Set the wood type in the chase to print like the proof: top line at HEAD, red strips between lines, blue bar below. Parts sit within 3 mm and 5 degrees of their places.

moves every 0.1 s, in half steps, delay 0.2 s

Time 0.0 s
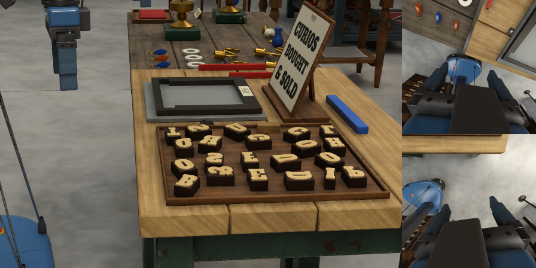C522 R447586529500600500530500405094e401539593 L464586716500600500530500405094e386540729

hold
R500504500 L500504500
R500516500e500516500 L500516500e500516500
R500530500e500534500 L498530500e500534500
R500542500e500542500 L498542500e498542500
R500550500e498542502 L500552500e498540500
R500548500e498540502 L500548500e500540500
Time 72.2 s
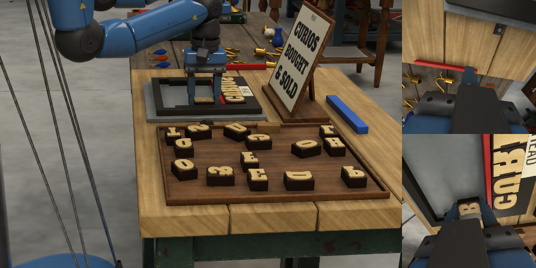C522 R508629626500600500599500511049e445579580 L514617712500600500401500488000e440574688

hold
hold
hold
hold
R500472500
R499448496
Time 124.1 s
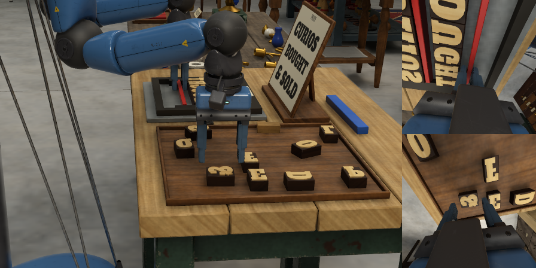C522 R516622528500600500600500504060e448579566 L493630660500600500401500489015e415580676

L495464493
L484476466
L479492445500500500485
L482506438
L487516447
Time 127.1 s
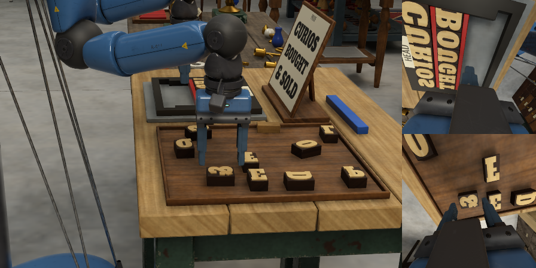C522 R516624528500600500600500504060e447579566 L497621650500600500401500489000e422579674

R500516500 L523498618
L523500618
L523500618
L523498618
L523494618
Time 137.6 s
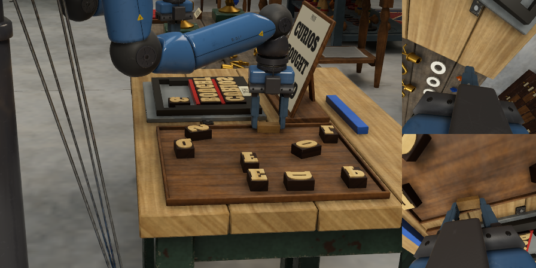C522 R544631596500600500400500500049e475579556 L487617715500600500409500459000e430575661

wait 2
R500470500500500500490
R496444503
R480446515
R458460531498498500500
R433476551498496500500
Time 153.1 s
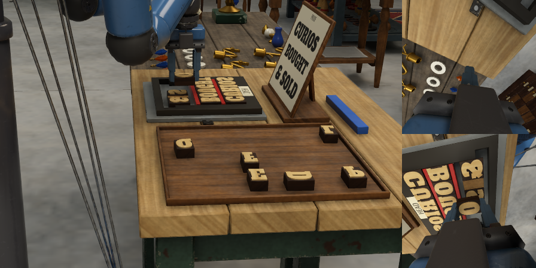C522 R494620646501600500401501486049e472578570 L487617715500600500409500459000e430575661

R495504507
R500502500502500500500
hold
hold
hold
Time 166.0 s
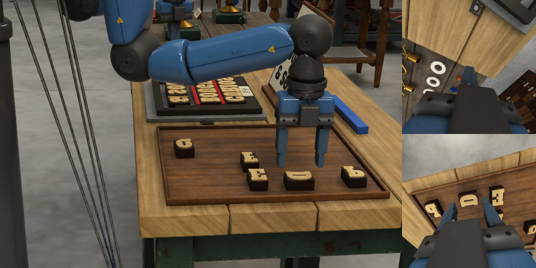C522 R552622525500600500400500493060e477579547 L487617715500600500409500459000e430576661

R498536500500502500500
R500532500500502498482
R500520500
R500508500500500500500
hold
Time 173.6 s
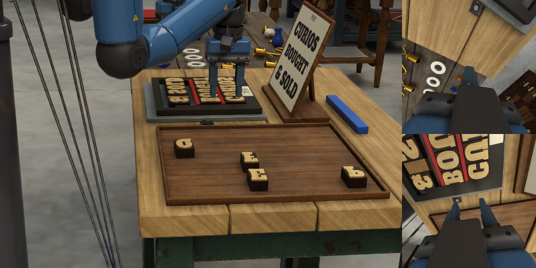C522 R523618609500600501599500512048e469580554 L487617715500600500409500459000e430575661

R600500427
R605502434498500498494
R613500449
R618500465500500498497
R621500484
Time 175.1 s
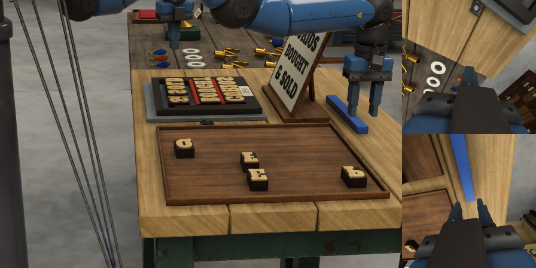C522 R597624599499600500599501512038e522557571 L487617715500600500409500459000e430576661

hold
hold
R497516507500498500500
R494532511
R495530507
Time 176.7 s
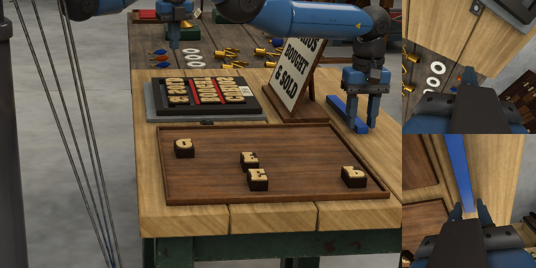C522 R597632601500600500599500513030e524556573 L487617715500600500409500459000e430576661

hold
hold
R500470500
R499444496
R499454482500504500500
R500474462500508500500
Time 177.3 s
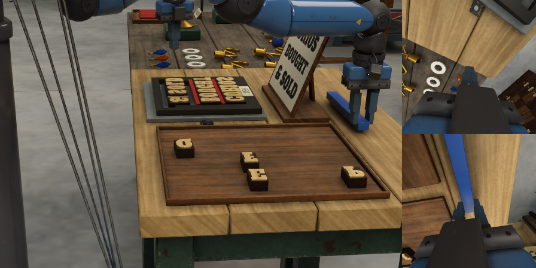C522 R597627601500600500599500513025e523556573 L487617715500600500409500459000e430576661

R501476441500512500500
R499476421500516500500
R493484406500516502500
R487492395500516502500
R478496392500512500500
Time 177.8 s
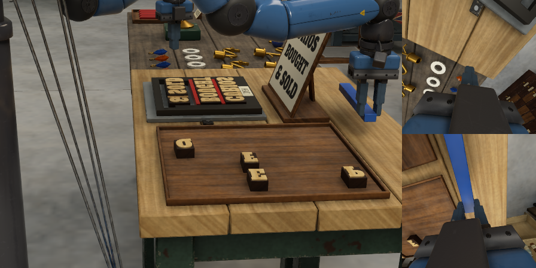C522 R597619586500600500600500503025e520561566 L487617715500600500409500459000e430575661

R467498396500508500500
R455500400
R444500408498498500500
R430500420498494500500
R421500436500490500500
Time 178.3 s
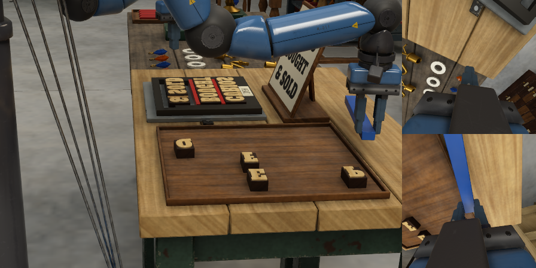C522 R588619557500600501600500495025e510568554 L487617715500600500409500459000e430575661

R410500458500486500500
R403500475500486500500
R400500498500486500500
R401500516500486502500
R402500532498488502500
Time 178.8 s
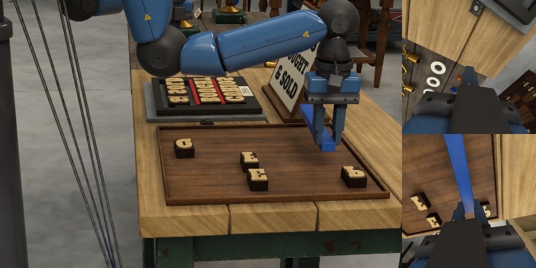C522 R564619543501600500600499506025e488577549 L487617715500600500409500459000e430575661

R406500542500490500500
R407500552502492502500
R411500561500494502500
R414500569500494502500
R419500572
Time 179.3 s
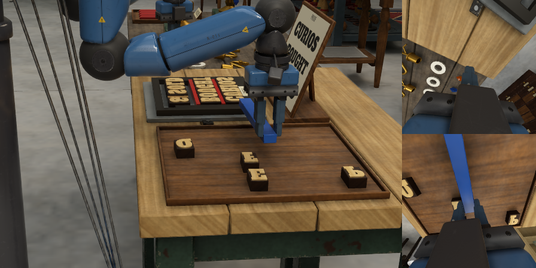C522 R537619554500600500599500516025e462580551 L487617715500600500409500459000e430575661

R421500576502498500500
R424500579
R426502583
R429502587
R432500590502502502500
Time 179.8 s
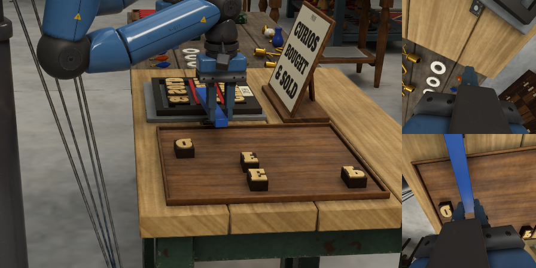C522 R514618575501600499598499519025e445577541 L487617715500600500409500459000e430575661

R434500592502504502500
R434500594502506502500
R436500594502506502500
R443500588502506502500
R452502577
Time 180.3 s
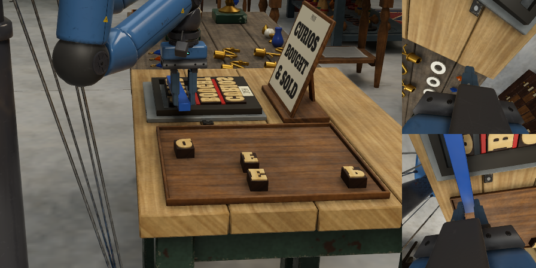C522 R495618599501600499599499516025e454577532 L487617715500600500409500459000e430575661

R463502561502504502500
R473504545502504502500
R486504527
R496504511
R500504502
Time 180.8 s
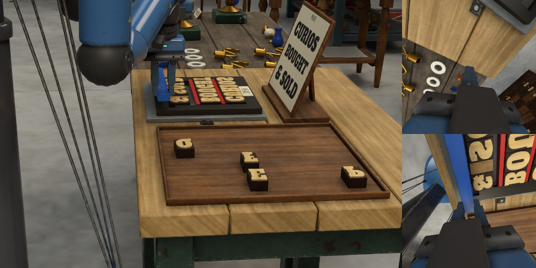C522 R485619615500600500599500512025e463579540 L487617715500600500409500459000e430575661

hold
hold
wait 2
R498514500
R498528502
R502522502
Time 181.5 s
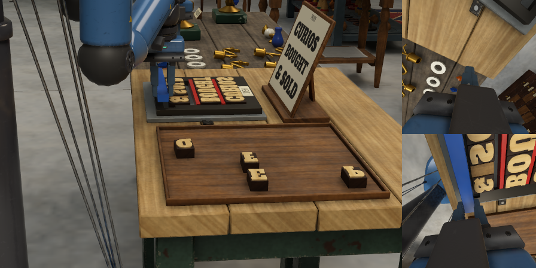C522 R485620616500600500599500512025e463579541 L487617715500600500409500459000e430576661

R506510501
R514504502500502500500
R521500503
R518498501
R514500502498502500500
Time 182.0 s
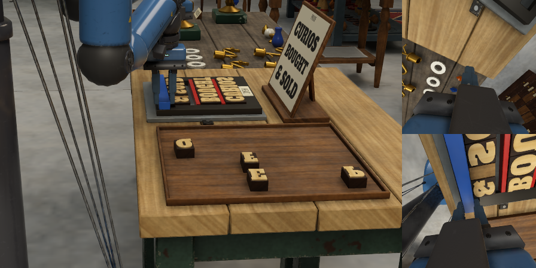C522 R486625616500600500599500512025e463579541 L487617715500600500409500459000e430575661

R508500501
R502498502498502498500
R502498502493504497500
R500498500491502497500
R498498500491498497500
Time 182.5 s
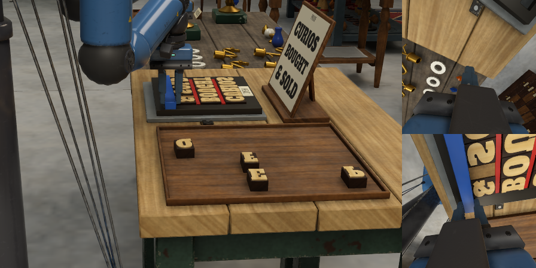C522 R489625617500600499599501511025e464579543 L487617715500600500409500459000e430576661

R498498502494496499500
R497500507498496500500
R496500511
R496500513
R498502512502498502510
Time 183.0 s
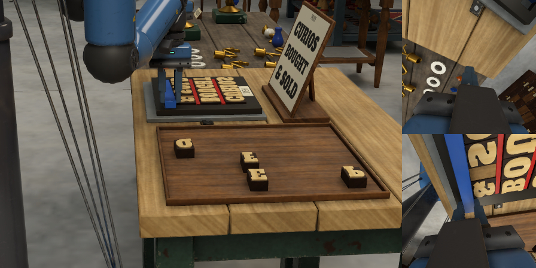C522 R489625617501600493599500512025e465580546 L487617715500600500409500459000e430576661

R499502508502500502507
hold
R500500500500498500500
hold
hold
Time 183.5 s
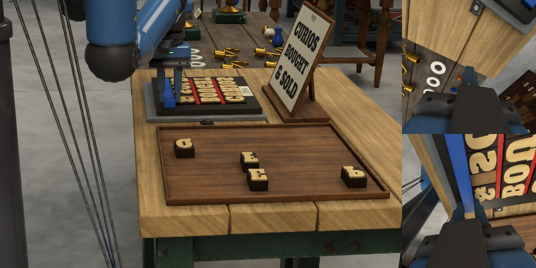C522 R488625620501600493599500512033e465580548 L487617715500600500409500459000e430576661

R499498496
R501496482
R503496469500502500500
R502498475
R502498486
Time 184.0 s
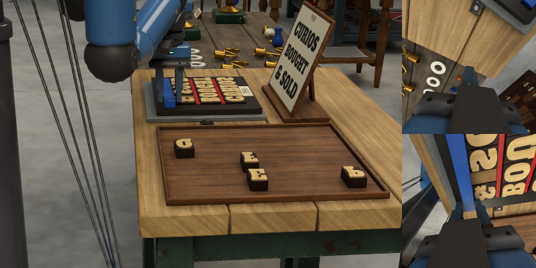C522 R489625618501600493599500512032e465580546 L487617715500600500409500459000e430575661

hold
R500500500
hold
hold
R500500500500500500468
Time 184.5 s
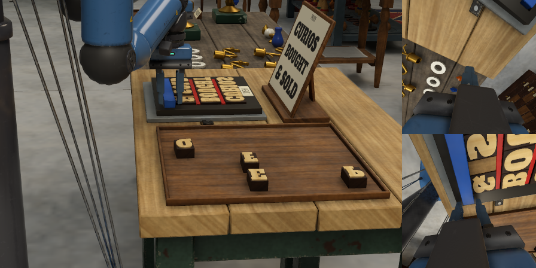C522 R489624614501600493599500512032e464579543 L487617715500600500409500459000e430575661

hold
hold
hold
hold
hold
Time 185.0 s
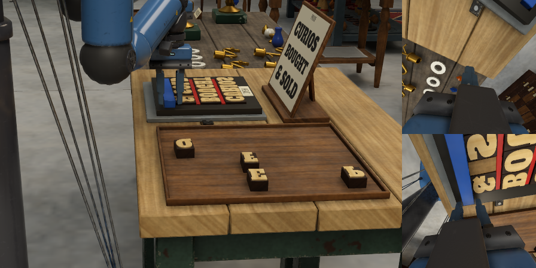C522 R489625614501600493599500512026e464579544 L487617715500600500409500459000e430575661

hold
R498498502
R497496507
R497496509
R499500508
R499506504502500500500
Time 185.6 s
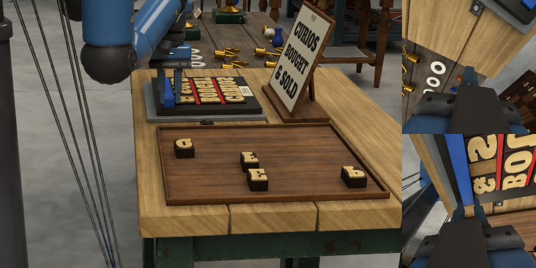C522 R489624615501600493599500512025e464580544 L487617715500600500409500459000e430576661

R498510502506500501500
R500514502508500501500
R500514502508500501500
R500508502
R500502502
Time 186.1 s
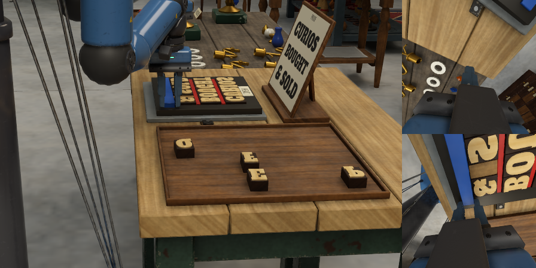C522 R489627616500600497599500512025e464579543 L487617715500600500409500459000e430575661

hold
hold
R500500502500500500510
R500500502500500500507
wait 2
R500488500
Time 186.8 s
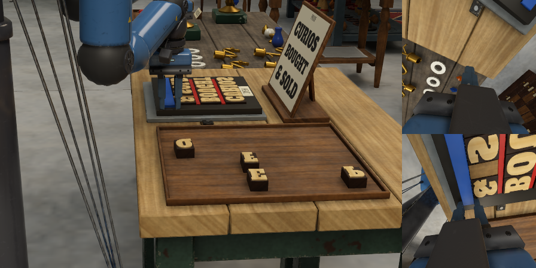C522 R489628616500600498599500512032e463579542 L487617715500600500409500459000e430576661

R500468498
R508460487500500500507
R522466464
R538476437502500500522
R556486410
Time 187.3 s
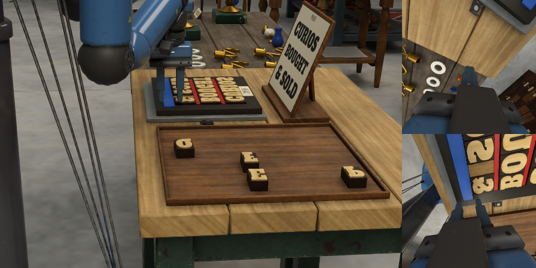C522 R490622615500600499599500512032e463579542 L487617715500600500409500459000e430575661

R556490410502500500511
R541492430
R522494460
R510498486
hold
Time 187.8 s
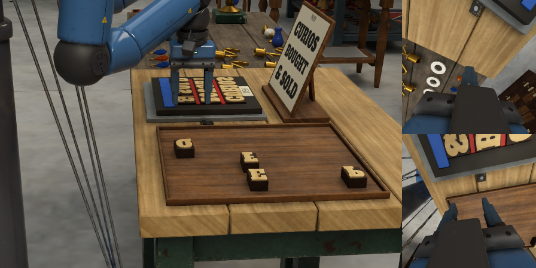C522 R502618594500600501599500512060e453577534 L487617715500600500409500459000e430575661

R500500500
hold
hold
hold
hold
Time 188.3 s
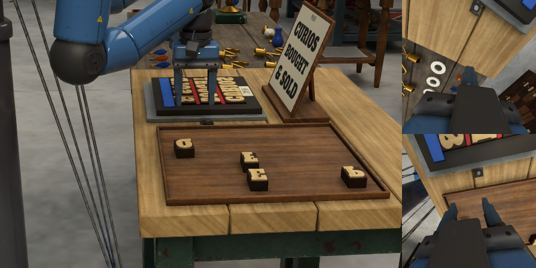C522 R503617593500600500599500512060e452577534 L487617715500600500409500459000e430576661

hold
hold
hold
hold
hold
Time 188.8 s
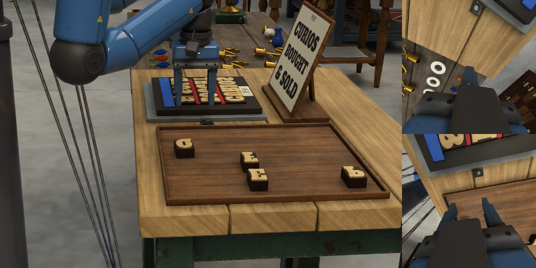C522 R503617593500600500599500512060e452577534 L487617715500600500409500459000e430576661

hold
hold
hold
hold
hold
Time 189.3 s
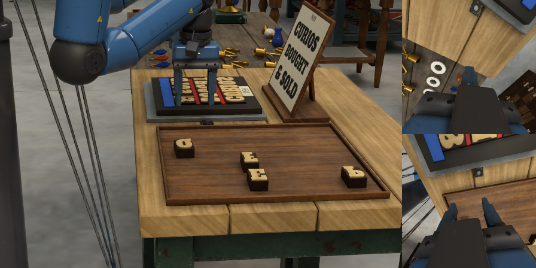C522 R503617593500600500599500512060e452577534 L487617715500600500409500459000e430575661

done
